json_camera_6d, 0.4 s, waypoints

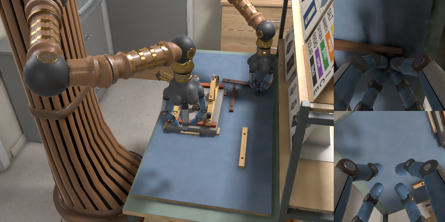R 61 37 1312, 5 79 61, 100 -7 0, 37, tips 0 -28 179, 28 0 179, 0 29 179, -29 0 179. L 433 -114 1774, 5 79 61, 84 -36 39, 12, tips 0 15 179, 17 0 179, 0 -17 179, -15 0 179. Base. Camera 1052, -5 -79 -61
{"right": {"position": [0.061, 0.037, 1.312], "rotation": [-0.042, -0.610, 0.791, 0.998, -0.066, 0.001], "gripper": 0.037, "thumb": [0.000, -0.028, 0.179], "index": [0.028, 0.000, 0.179], "middle": [0.000, 0.029, 0.179], "ring": [-0.029, 0.000, 0.179]}, "left": {"position": [0.433, -0.114, 1.774], "rotation": [-0.533, -0.494, 0.686, 0.844, -0.363, 0.395], "gripper": 0.012, "thumb": [0.000, 0.015, 0.179], "index": [0.017, 0.000, 0.179], "middle": [0.000, -0.017, 0.179], "ring": [-0.015, 0.000, 0.179]}, "base": [0.000, 0.000, 0.000]}

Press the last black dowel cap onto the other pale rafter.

{"right": {"position": [0.061, 0.037, 1.312], "rotation": [-0.041, -0.611, 0.791, 0.998, -0.066, 0.001], "gripper": 0.037, "thumb": [0.000, -0.028, 0.179], "index": [0.028, 0.001, 0.179], "middle": [0.000, 0.028, 0.179], "ring": [-0.029, 0.000, 0.179]}, "left": {"position": [0.431, -0.124, 1.767], "rotation": [-0.534, -0.494, 0.686, 0.844, -0.362, 0.396], "gripper": 0.000, "thumb": [0.000, 0.008, 0.176], "index": [0.006, 0.000, 0.174], "middle": [0.000, -0.006, 0.174], "ring": [-0.005, 0.000, 0.174]}, "base": [0.000, 0.000, 0.000]}
